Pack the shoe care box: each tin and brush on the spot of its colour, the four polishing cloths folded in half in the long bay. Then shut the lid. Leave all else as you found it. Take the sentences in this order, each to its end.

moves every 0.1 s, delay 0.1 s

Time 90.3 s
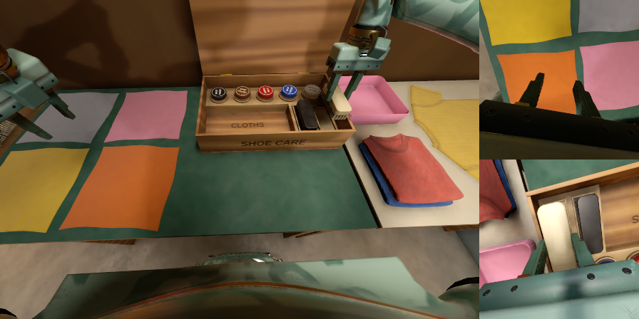C560 R571578345500598479400500496041e607527293 L402567309480598506531500595049e368516249 E497560

R499500499
R499501498
R499503498
R500504497500499500500
R499505497
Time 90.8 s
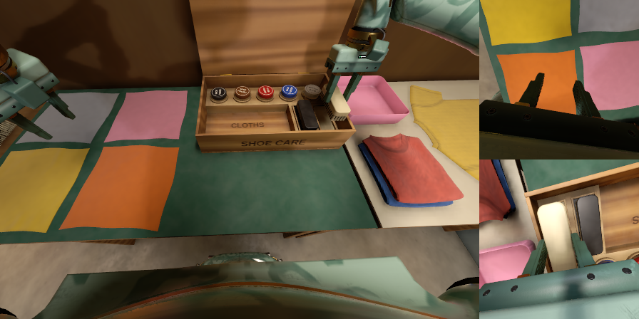C560 R570579344500598479400500496041e607527293 L402567309480598506531500595049e368516249 E497560

R499505497
R499504498
R500504498
R500505498
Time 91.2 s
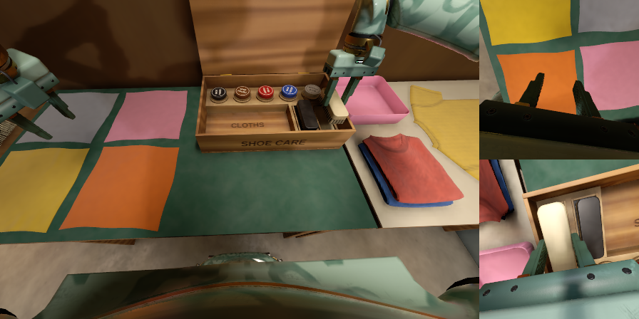C560 R570581343501598479400500495041e607529293 L402567309480598506531500595049e368516249 E497560

R500505498
R499505498
R499505499
R500505499
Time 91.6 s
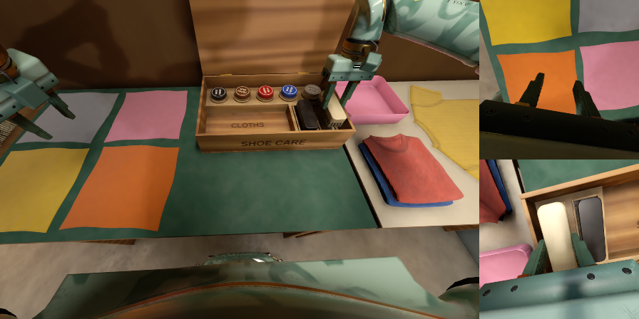C560 R570584343501598479400500495041e608530293 L402567309480598506531500595049e368516249 E497560

R500505500
R500505500
R500505499
R500505499
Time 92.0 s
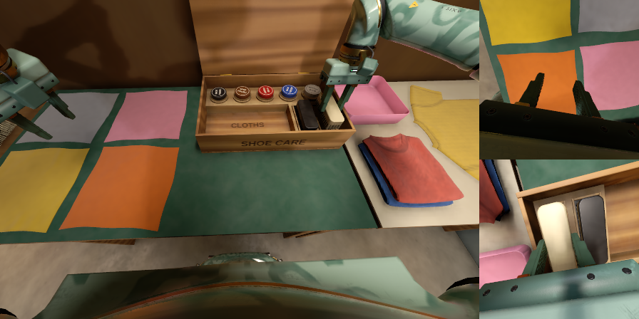C560 R570586343501598479400500495041e608531293 L402567309480598506531500595049e368516249 E497560

R500505499
R500505500
R500505500
R500505499
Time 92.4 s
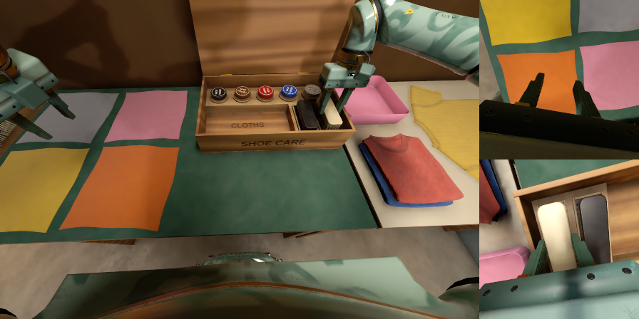C560 R570589343501598479400500495041e608533293 L402567309480598506531500595049e368516249 E497560

R500505499
R500505499
R500499499
hold
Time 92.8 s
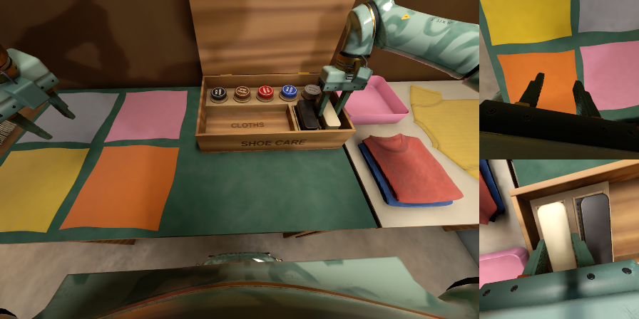C560 R570591343500598480400499495041e608534293 L402567309480598506531500595049e368516249 E497560

hold
R500499500
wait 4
R501498500
R502498501
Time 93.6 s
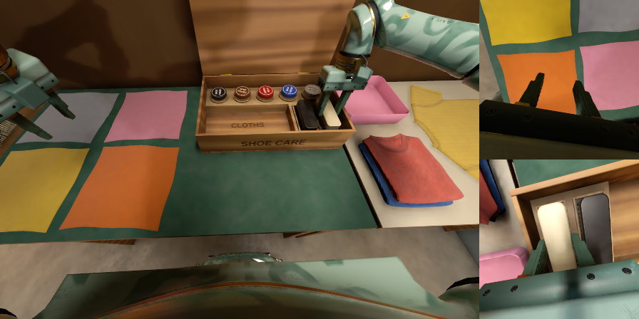C560 R570590343501598479400500495041e608534293 L402567309480598506531500595049e368516249 E497560

R502499501
R501500501
R500501500
R500503500
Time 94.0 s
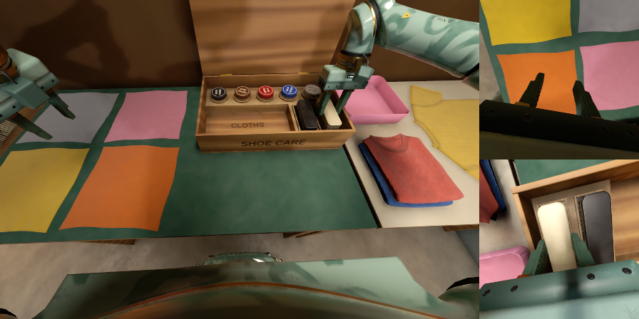C560 R571590343501598479400500495041e608534293 L402567309480598506531500595049e368516249 E497560

R500503499
R500503499
R500502499
R500503500
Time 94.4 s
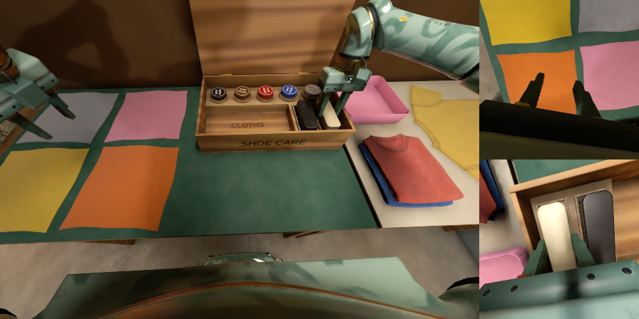C560 R570592343501598479400500495041e608534293 L402567309480598506531500595049e368516249 E497560

R500503500
hold
R500499499
hold
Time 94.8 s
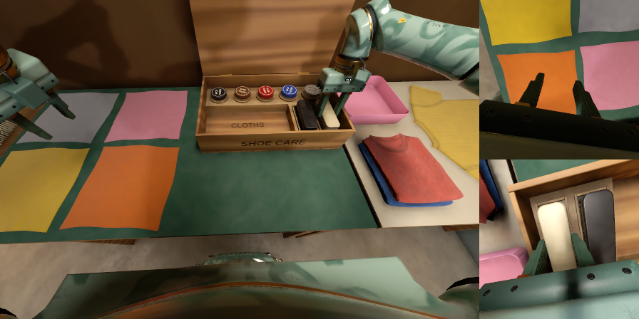C560 R570592344501598479400500495041e608535293 L402567309480598506531500595049e368516249 E497560

hold
hold
hold
hold
R500500500500500500510
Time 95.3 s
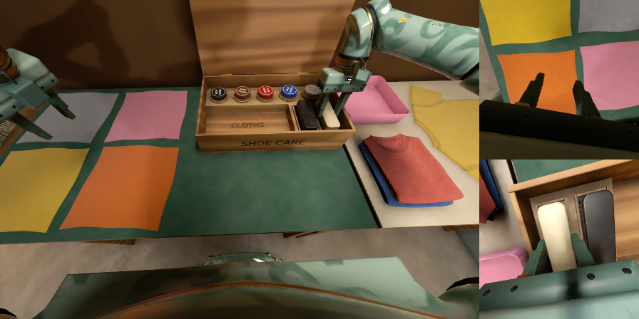C560 R570592343501598479400500495041e608535293 L402567309480598506531500595049e368516249 E497560

R500500500500500500504
hold
R501500499
R501498499
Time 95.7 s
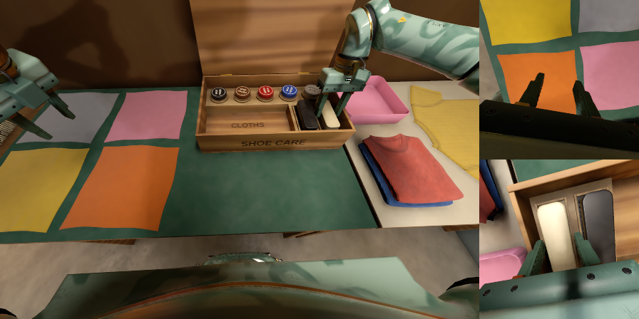C560 R570592344501598479400500495051e608535293 L402567309480598506531500595049e368516249 E497560

R501494499
R500486500
R499475500
R497467498500498500500
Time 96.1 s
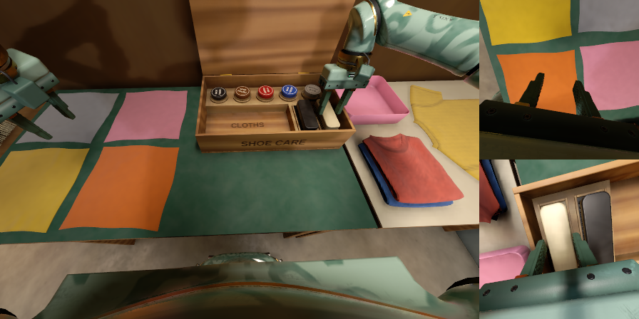C560 R571588343501598479400500495045e608533293 L402567309480598506531500595049e368516249 E497560

R492466494500494500500
R487472490500489500503
R482482487500486500500
R479490485500483500500
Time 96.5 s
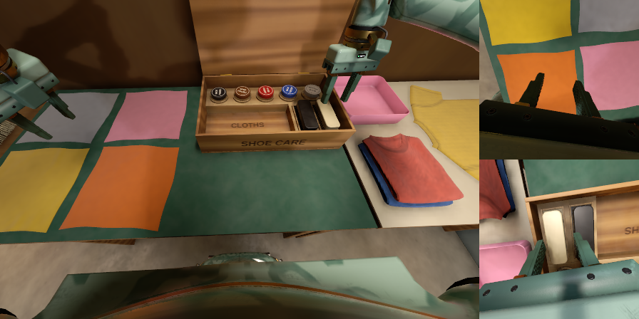C560 R567576341503598480401500485048e607526293 L402567309480598506531500595049e368516249 E497560

R478493484500482500500
R477494483500482500503
R477494483499483500500
R476495484499483500500
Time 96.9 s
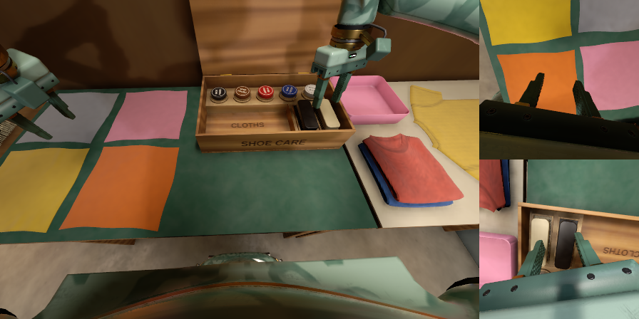C560 R557574334508598481408500460051e605523294 L402567309480598506531500595049e368516249 E497560

R475495485500482500500
R475496485500482500500
R474497484500482500500
R473499484500483501503
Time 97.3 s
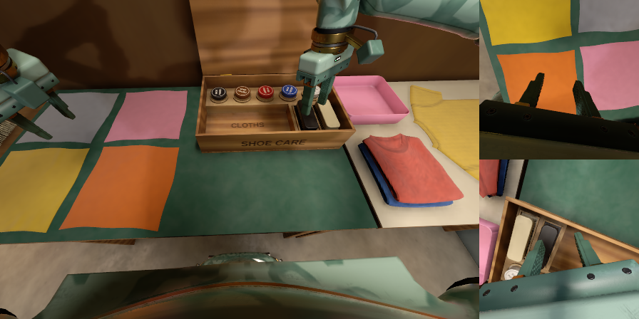C560 R547572328514598484422501438051e600520297 L402567309480598506531500595049e368515249 E497560

R473499485500483501500
R472500485499482500500
R472500484499482500500
R472500484500483501500
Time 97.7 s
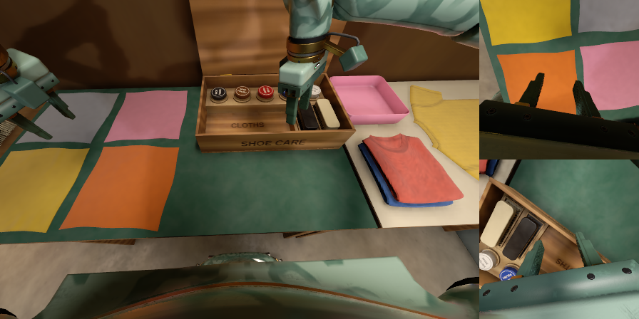C560 R535572322517598487440500420054e593519300 L402567309480598506531500595049e368515249 E497560

R472499485500483501500
R472499485500482500503
R472499485500482500500
R472499485500483501500
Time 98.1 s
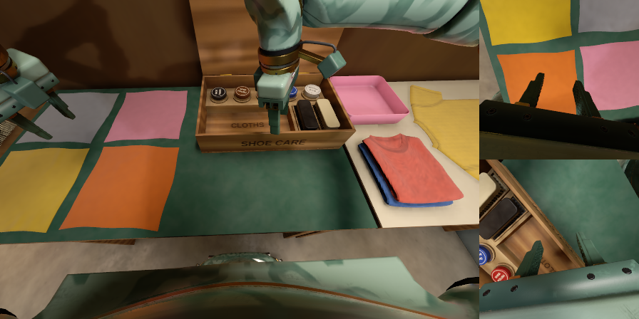C560 R523572316520598492462500407057e584517303 L402567309480598506531500595049e368515249 E497560

R472500485500483501500
R472500485500482500500
R472500485500482500500e473500504
R473499485500483501503
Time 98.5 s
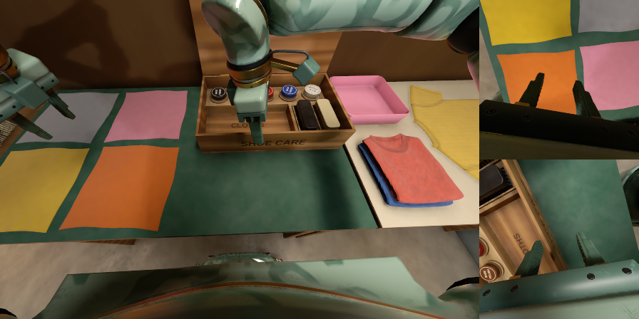C560 R512572310521598498487500401057e573516305 L402567309480598506531500595049e368515249 E497560

R476500487499485501500
R481499490500488500500
R487499493500492500500
R492499495500496501500
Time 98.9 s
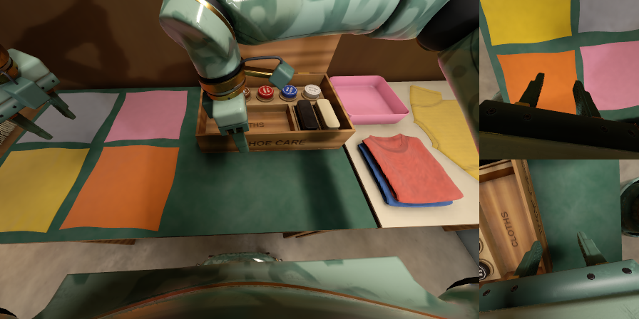C560 R502572305522598502507500400060e563515306 L402567309480598506531500595049e368516249 E497560

R497500498500498501500
hold
hold
hold
B500502500
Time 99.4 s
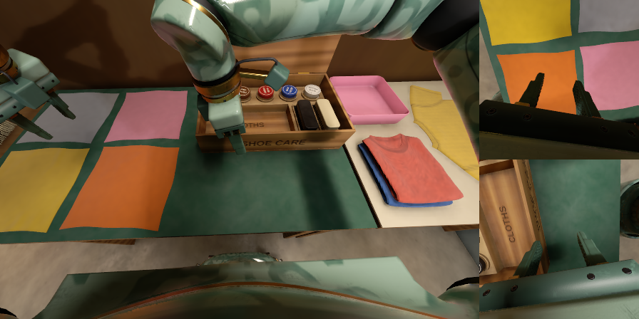C560 R501572305521598502510500401060e562515306 L402567309480598506531500595049e368516249 E497560

B500511500
B500524499
B500536499
R497499499 B500544499
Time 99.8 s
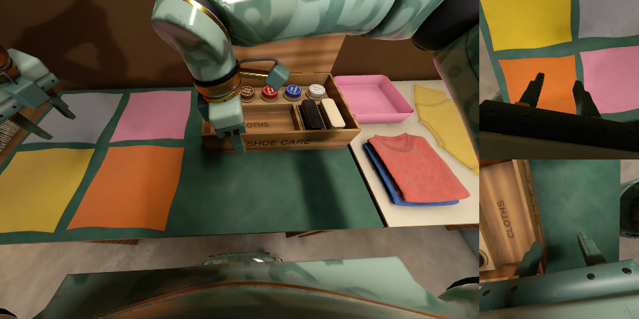C560 R501572305520598502510500401060e563515306 L402567309480598506531500595049e370516249 E497560

B501547499
B501545499
B500538499
B500526499
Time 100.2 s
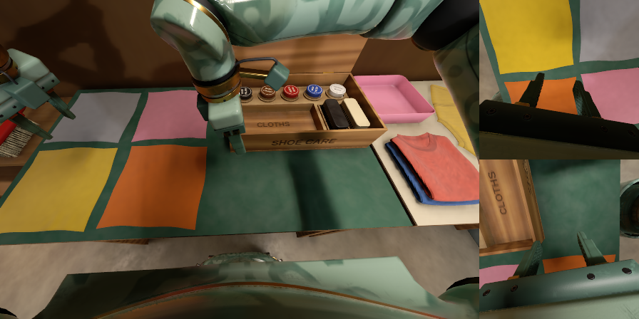C560 R501572305521598502510500400060e564515306 L402567309480598506531500595049e371515249 E497560

hold
hold
hold
hold
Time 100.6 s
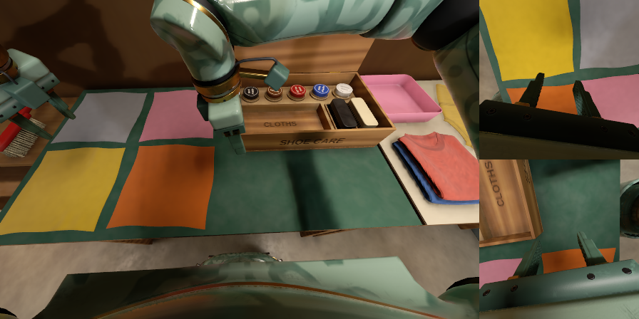C560 R501572305521598502510500400060e561515306 L402567309480598506531500595049e368516249 E497560

hold
hold
hold
R498501498500500501500 L502502498500499499500
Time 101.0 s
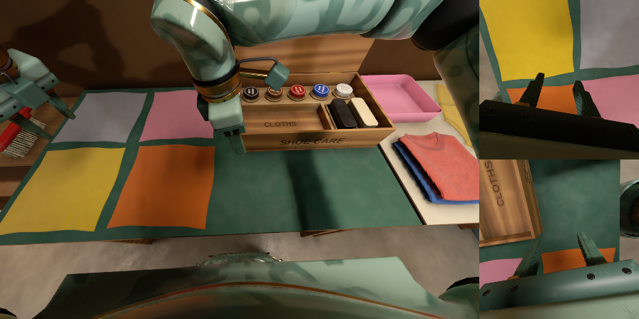C560 R501572305521598502510500400060e561515306 L402567309480598506531500595049e368516249 E497560

R494503497500501502497 L505506496500497497500
R489508495500502505500 L510511492499495495500
R484511493500503507497 L514516489499493493500
R479515490499503509500 L518522485498491490500
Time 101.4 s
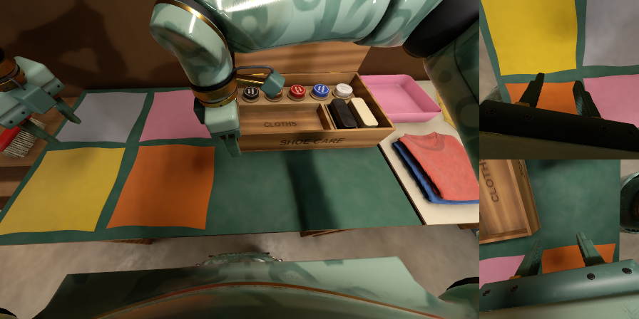C560 R498574303516599502508501400055e561517307 L405570307485599504526500597049e368517249 E497560

R475517489499504511500 L521525483498489488500
R472520487499504512500 L522527482498489488500
R471522487500504513495 L523528483499489488500
R471528487500504512500 L522532484499491489500
